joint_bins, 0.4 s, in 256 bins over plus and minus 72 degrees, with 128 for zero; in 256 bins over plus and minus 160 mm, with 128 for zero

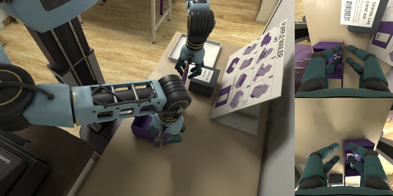R joints 73 22 -95 74 79 -76 -140, 508 -95 976, -4 -1 -100, -97 -24 4, 19, tips 19 -19 131, 19 17 131, -19 17 131, -19 -20 131. L joints 54 44 -77 101 65 -84 -109, 437 175 976, -3 -1 -100, 96 28 -3, 11, tips 19 15 130, 19 -12 131, -19 -14 131, -19 14 131. Torso joints 879. Base. Camera 626 -309 1535, -36 43 -83, 80 59 -5

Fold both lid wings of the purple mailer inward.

127 130 129 131 127 128 140 14 128 132 128 128 124 128 128 124 128 128 127 128 126 129 129 130 127 128 140 11 128 129 128 128 132 128 128 132 128 128 124 128 128 128 128 128
